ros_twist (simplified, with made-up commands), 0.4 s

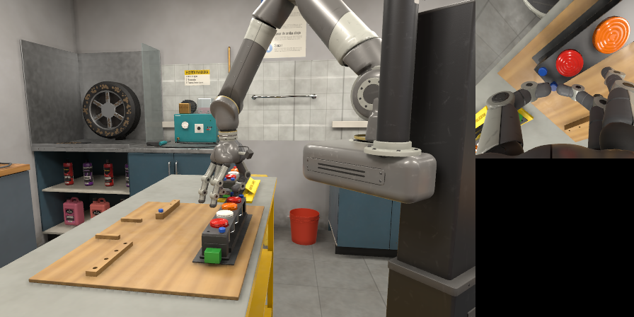R 501 139 96, 1 -5 -100, -13 99 -5, 8, tips 0 -18 158, 30 94 176, 0 13 160, -30 94 176. Base. Camera -388 689 369, 83 -54 -15, -55 -84 -1

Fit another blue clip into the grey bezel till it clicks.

twist: {linear: {x: 0.001, y: 0.001, z: -0.016}, angular: {x: 0.00, y: 0.00, z: 0.00}}
gripper: {position: 0.000}
thumb: {thumb_x: 0.000, thumb_y: 0.000, thumb_z: 0.000}
index: {index_x: 0.000, index_y: 0.000, index_z: 0.000}
middle: {middle_x: 0.000, middle_y: 0.000, middle_z: 0.000}
ring: {ring_x: 0.000, ring_y: 0.000, ring_z: 0.000}
cmd_vel: {linear: {x: 0.000, y: 0.000}, angular: {z: 0.000}}
